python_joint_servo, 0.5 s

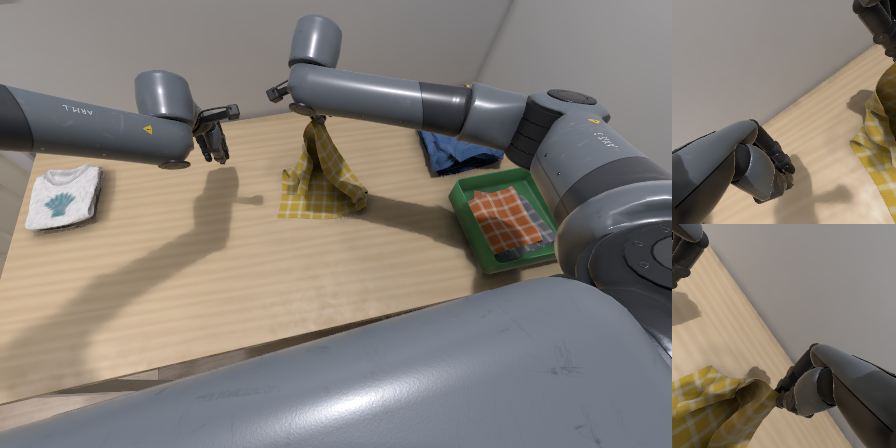R joints 53 43 -61 97 39 -79 51, 628 -117 167, -14 -21 -97, 98 13 -17, 0, tips 15 44 123, 24 51 125, 6 51 126, -13 47 121. L joints 100 49 -125 104 59 -37 96, 604 108 138, -18 -2 -98, -98 0 18, 0, tips 16 -39 122, 24 -51 125, 6 -51 125, -13 -52 121. Torso joints 713. Base. Camera 112 -17 667, 44 -12 -89, -26 -96 0
right.servo_j([0.933, 0.744, -1.067, 1.690, 0.684, -1.382, 0.894])
right.gripper.move(0.000)
right.move_thumb(0.015, 0.044, 0.123)
right.move_index(0.024, 0.051, 0.125)
right.move_middle(0.006, 0.051, 0.126)
right.move_ring(-0.013, 0.047, 0.121)
left.servo_j([1.739, 0.861, -2.181, 1.815, 1.032, -0.646, 1.673])
left.gripper.move(0.000)
left.move_thumb(0.016, -0.039, 0.122)
left.move_index(0.024, -0.051, 0.125)
left.move_middle(0.006, -0.051, 0.125)
left.move_ring(-0.013, -0.052, 0.121)
torso.move(0.713)
base.move(0.000, 0.000, 0.000)

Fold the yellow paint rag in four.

right.servo_j([0.932, 0.759, -1.054, 1.727, 0.680, -1.397, 0.906])
right.move_thumb(0.021, 0.072, 0.110)
right.move_index(0.022, 0.034, 0.118)
right.move_middle(0.006, 0.040, 0.120)
left.servo_j([1.729, 0.904, -2.179, 1.843, 0.979, -0.618, 1.689])
left.gripper.move(0.030)
left.move_thumb(0.017, -0.019, 0.124)
left.move_index(0.026, -0.072, 0.126)
left.move_middle(0.006, -0.075, 0.126)
left.move_ring(-0.015, -0.074, 0.122)
